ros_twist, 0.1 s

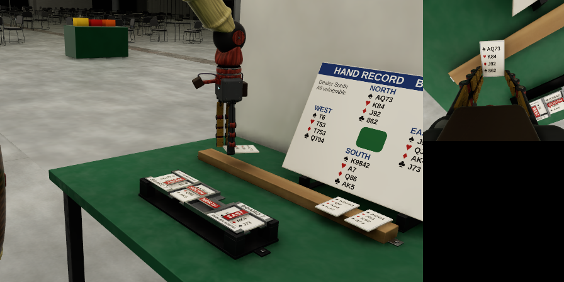R 744 -101 949, 4 -1 -100, -47 -88 -1, 56. Base. Camera -21 -907 1290, 63 72 -29, 76 -65 4

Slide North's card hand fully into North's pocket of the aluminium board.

twist: {linear: {x: -0.029, y: -0.105, z: 0.005}, angular: {x: 0.00, y: 0.05, z: -1.40}}
gripper: {position: 0.050}
cmd_vel: {linear: {x: 0.000, y: 0.000}, angular: {z: 0.00}}
